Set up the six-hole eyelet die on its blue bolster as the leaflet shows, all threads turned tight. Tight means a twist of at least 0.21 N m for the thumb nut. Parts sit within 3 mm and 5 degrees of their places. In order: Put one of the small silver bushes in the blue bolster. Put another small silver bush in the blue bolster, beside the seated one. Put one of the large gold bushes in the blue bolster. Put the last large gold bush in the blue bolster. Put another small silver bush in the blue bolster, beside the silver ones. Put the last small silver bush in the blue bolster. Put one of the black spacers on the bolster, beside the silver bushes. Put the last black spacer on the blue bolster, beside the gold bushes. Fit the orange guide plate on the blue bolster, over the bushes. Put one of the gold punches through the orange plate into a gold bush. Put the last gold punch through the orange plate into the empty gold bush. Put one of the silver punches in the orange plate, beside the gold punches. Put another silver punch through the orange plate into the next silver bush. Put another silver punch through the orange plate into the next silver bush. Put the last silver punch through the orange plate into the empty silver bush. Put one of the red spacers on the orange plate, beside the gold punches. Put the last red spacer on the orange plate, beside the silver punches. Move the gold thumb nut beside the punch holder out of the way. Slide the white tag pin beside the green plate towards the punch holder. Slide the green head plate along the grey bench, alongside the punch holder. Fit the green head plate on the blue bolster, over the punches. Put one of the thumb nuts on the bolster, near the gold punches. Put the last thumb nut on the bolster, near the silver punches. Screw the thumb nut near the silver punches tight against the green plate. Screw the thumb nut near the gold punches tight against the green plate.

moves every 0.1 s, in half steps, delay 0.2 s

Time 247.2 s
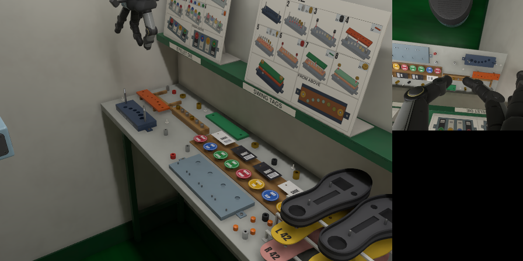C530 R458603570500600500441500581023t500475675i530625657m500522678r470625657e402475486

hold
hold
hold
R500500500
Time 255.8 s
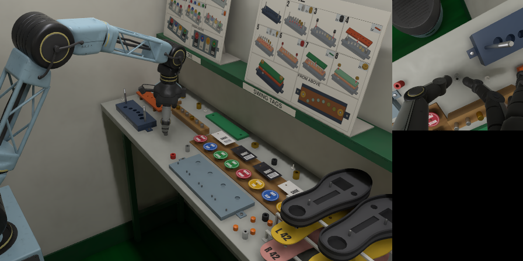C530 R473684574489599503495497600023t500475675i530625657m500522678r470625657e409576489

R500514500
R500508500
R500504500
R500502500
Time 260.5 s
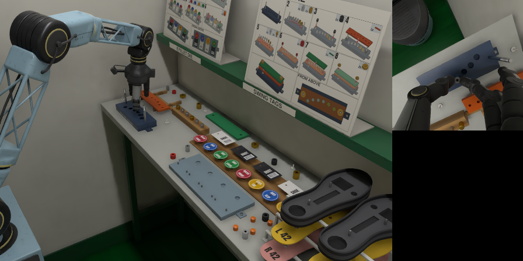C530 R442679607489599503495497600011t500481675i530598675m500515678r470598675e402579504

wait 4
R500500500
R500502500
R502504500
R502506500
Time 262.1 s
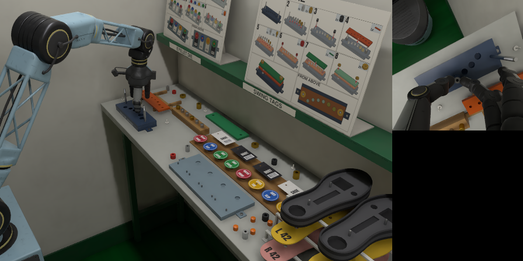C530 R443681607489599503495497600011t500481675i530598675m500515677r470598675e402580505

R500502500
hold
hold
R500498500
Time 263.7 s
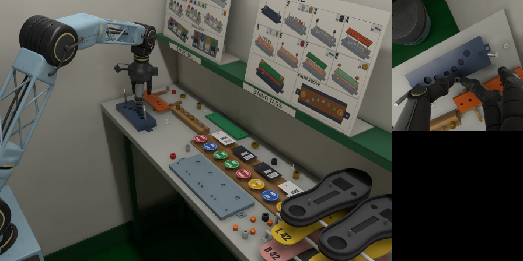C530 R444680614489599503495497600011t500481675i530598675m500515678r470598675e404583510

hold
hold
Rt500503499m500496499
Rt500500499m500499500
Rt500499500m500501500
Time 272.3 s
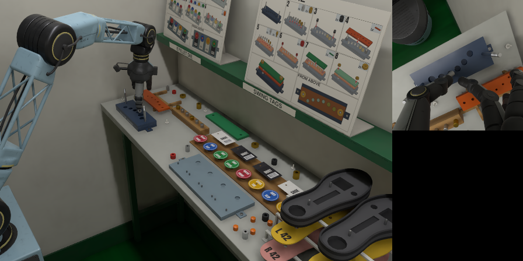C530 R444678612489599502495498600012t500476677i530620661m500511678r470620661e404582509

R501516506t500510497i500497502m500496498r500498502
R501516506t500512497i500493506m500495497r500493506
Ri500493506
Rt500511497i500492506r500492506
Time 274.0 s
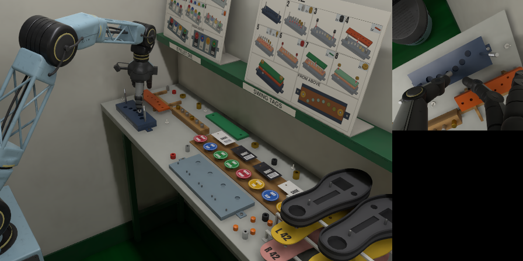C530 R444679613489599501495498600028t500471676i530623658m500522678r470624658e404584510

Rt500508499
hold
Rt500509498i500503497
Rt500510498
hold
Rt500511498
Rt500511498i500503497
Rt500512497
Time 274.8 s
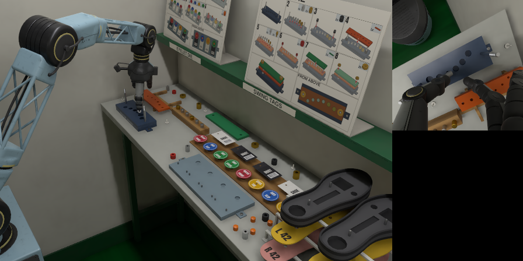C530 R444679612489599501495498600028t500472677i530621660m500523678r470624657e404584510

R501510506t500512497
R501508506t500513497i500503497
R501504506
R501500506t500514497
R499496506t500513496i500503497
R499490506t500512496
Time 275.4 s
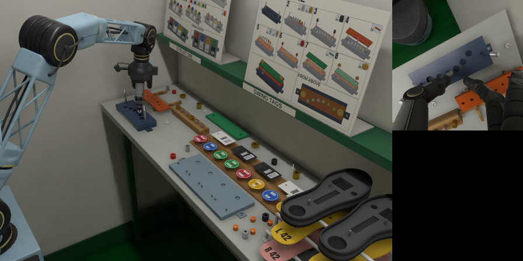C530 R444679612489599501495498600027t500473677i530619662m500523678r470624657e404584510

R499482504t500502499i500503497
R500468500t500493502i500507494
R500468500t500491503
R500480500t500493502
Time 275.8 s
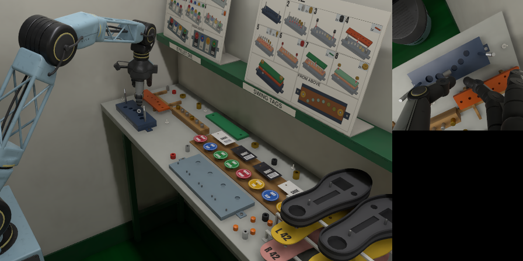C530 R444676613489599502495497600016t500484673i530617663m500523678r470625657e404583510

R500492498
hold
hold
Rt500499500
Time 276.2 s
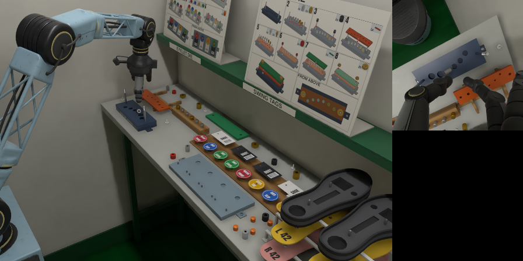C530 R444672613489599503495497600024t500476676i530624657m500523678r470625657e403582509

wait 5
Rt500496501m500503501
Rt500480506m500519505
Rt500456506m500539505
Rt500441500m500556500
Rt500450495m500550495
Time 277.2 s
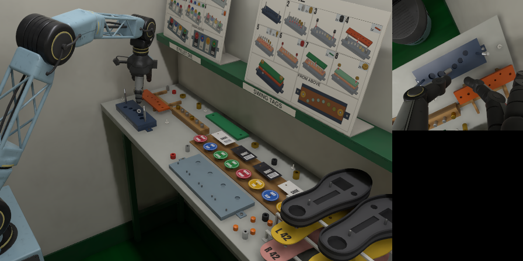C530 R444672613489599503495497600034t500470677i530625657m500528680r470625657e403582509

R500500500
Rt500485495
Rt500493497
hold
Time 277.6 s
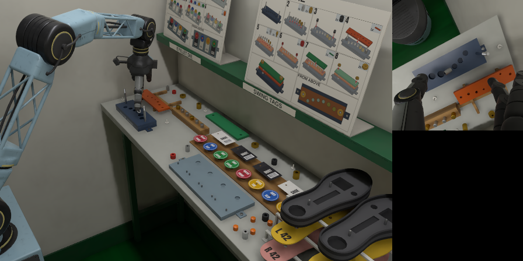C530 R444672613489599503495497600149t500414678i530625657m500586680r470625657e403582509

Rt500501500m500497500
R500498500t500506500m500493500
Rt500509500m500491500
Rt500511499m500490499
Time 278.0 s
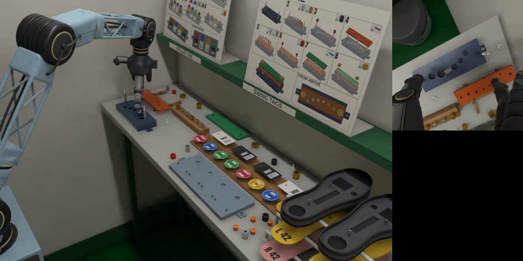C530 R444672613489599503495497600153t500408676i530625657m500589678r470625657e403582509

Rt500510499m500490499
Rt500508500m500490500
Rt500507500m500490500
Rt500506500m500489500
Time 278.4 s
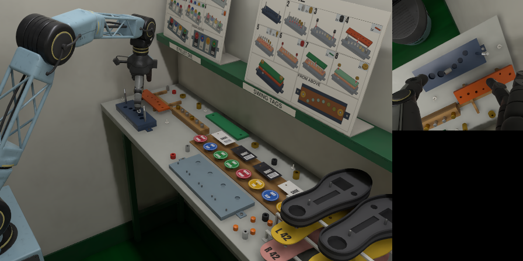C530 R444672613489599503495497600133t500421676i530625657m500576678r470625657e403582509

Rt500507500m500488500
Rt500507500m500488500
Rt500508500m500489500
Rt500508500m500489500
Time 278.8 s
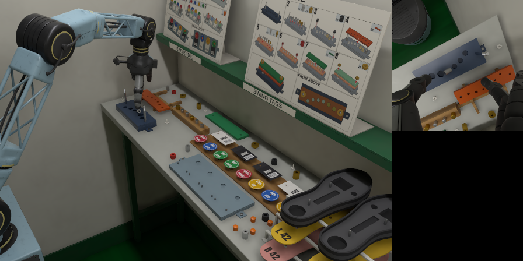C530 R444672613489599503495497600112t500428676i530625657m500563678r470625657e403582509

Rt500509500m500489498
Rt500509500m500488493
Rt500509500m500488488
Rt500509500m500489485
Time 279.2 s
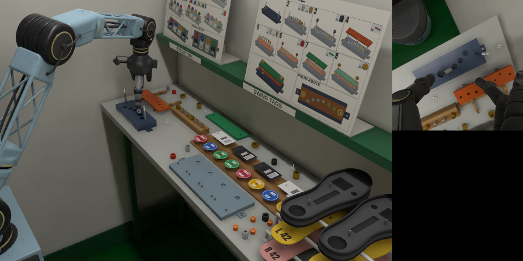C530 R444672613489599503495497600090t500436676i530625657m500550678r470625657e403582509

Rt500509500m500490489
Rt500509497m500490494
Rt500510492m500490498
Rt500511487m500494499
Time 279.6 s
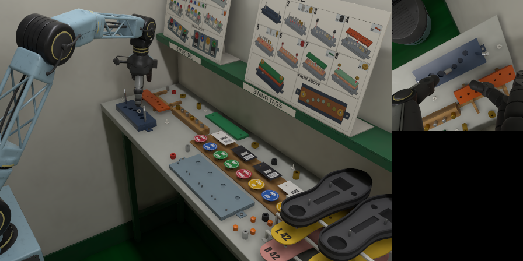C530 R444672613489599503495497600065t500446676i530625657m500534662r470625657e403582509

Rt500511484m500495499
Rt500510488
Rt500509493m500498500
Rt500507498
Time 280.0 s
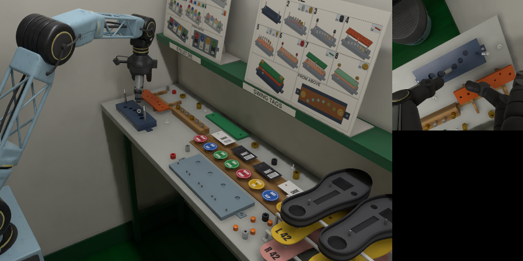C530 R444672613489599503495497600042t500461664i530625657m500525660r470625657e403582509

Rt500506500
Rt500505501
R498500498500502498500m500498499
R493502492501508494500t500501500m500500501
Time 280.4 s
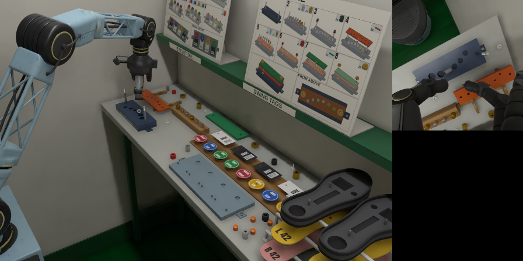C530 R444672613489599503495497600031t500470657i530625657m500524660r470625657e403582509

R490502490500518490500m500499500
R490506488500532482500t500502499i500498502m500497499r500497503
R493512486499544475500t500502500i500500499m500501500r500500499
R493516484498554471500m500501500
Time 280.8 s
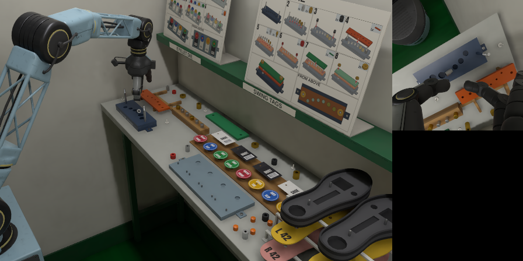C530 R443672612493600503501497600027t500473658i530625657m500523660r470625657e400580507

R497516487495558466500
R498518489489560465500i500503497r500503497
R498518489486558469500i500503497r500503497e463514541
R502518490485552472500i500503497r500503497e487524542
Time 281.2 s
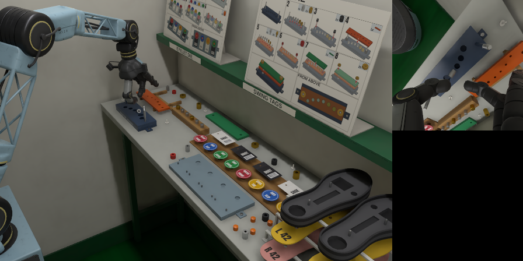C530 R442675610509600502531496595026t500474657i530621660m500523660r470621660e390576507

R502516490486544477500e500526539
R502516492489530483500i500503497r500503497e506520532
R499514494492518490500i500506495r500506494e505514524
hold
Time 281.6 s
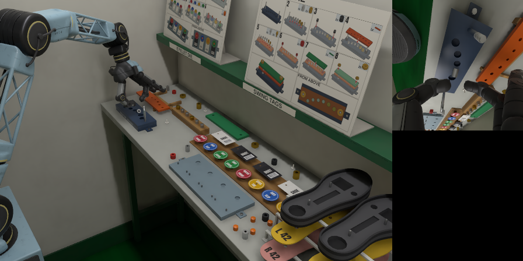C530 R443679607528595483566494575026t500474658i530619662m500523660r470618662e386579515

Rr500507494
R500500500
Rr500503497
Rr500503497
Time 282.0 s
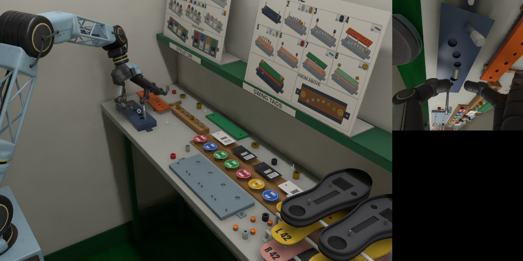C530 R443681606530593478572493569026t500474658i530623658m500523660r470619662e386581517

Rr500503497
Rr500503497
Rr500505496
R500502500500502500500r500503497
R498508502500506500500r500505496
R497516504500508500500e512510509
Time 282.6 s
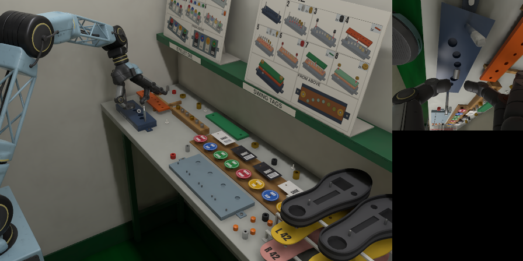C530 R443681606530593478571493570026t500474658i530624657m500523660r470621661e386581517

R497520504500506500500
R500522500r500501499
R500518500
R500514500
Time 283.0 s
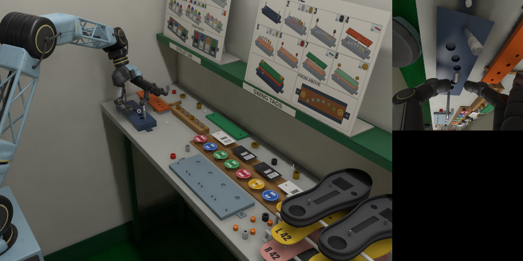C530 R443684607530593476574493566026t500474658i530624657m500523660r470624657e388583519

hold
hold
hold
hold
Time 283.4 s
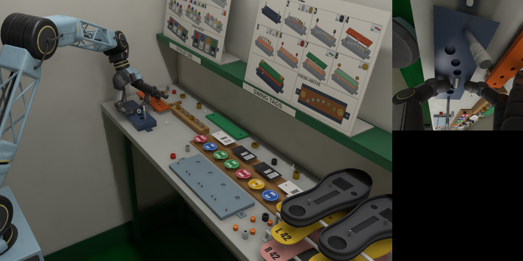C530 R442687607529593476575493566026t500474658i530624657m500523660r470625657e388583520

R500500500
R500502500
hold
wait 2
R500500498
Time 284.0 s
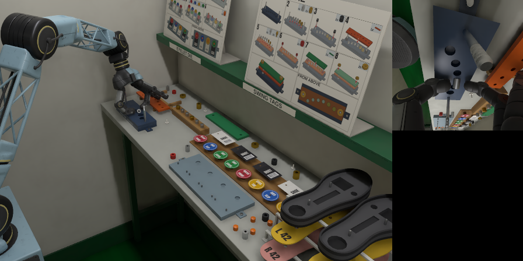C530 R442687607529593476575493566026t500474658i530624657m500523660r470625657e388583520

R500502498
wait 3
R500502500
hold
R500504500
Rt500500501
hold
hold
R502502500
R502500500t500499501
hold
R500502500
hold
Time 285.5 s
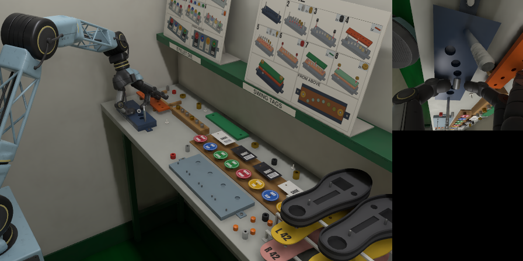C530 R443687607529593476575493566026t500474658i530624657m500523660r470625657e388583520

hold
Rt500503500m500497500
Rt500505500m500495500
hold
Rt500504500m500495500
Rt500503500m500495500
Rm500495500
Rt500503500m500495500
